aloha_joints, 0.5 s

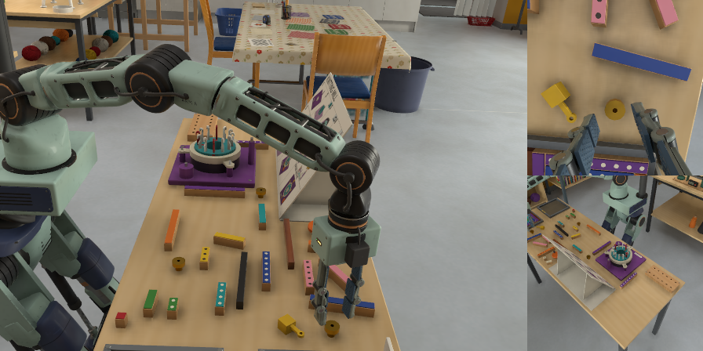R joints 30 69 12 41 -12 71 -133, 648 -301 64, 0 0 -100, 93 36 0, 44. Torso joints 357. Base. Camera 497 -1003 686, 2 89 -46, 100 0 4
[0.529, 1.204, 0.217, 0.722, -0.215, 1.233, -2.318, 0.32, 0.357, 0.000, 0.000, 0.000]

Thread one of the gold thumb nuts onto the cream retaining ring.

[0.527, 1.230, 0.215, 0.742, -0.220, 1.183, -2.318, 0.32, 0.357, 0.000, 0.000, 0.000]
